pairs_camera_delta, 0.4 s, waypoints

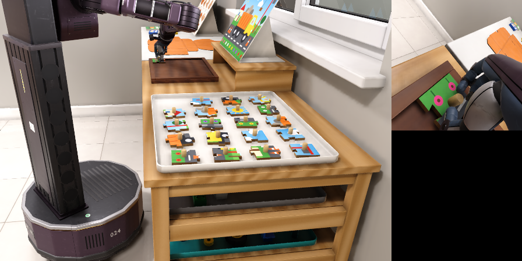R -173 -331 1609, -4 88 47, -41 -44 80, 13, tips 14 21 90, 14 57 91, 5 37 59, -9 35 51, -18 33 47. Base. Camera 1161, 2 -90 -43

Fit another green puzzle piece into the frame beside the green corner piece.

position x=+0 y=-5 z=-3 grip=-1 thumb thumb_x=+0 thumb_y=+1 thumb_z=+0 index index_x=+0 index_y=+1 index_z=-1 middle middle_x=+0 middle_y=+0 middle_z=+3 ring ring_x=+0 ring_y=+0 ring_z=+3 little little_x=+1 little_y=+0 little_z=+2 | base forward=+0 left=+0 turn_left=+0.0
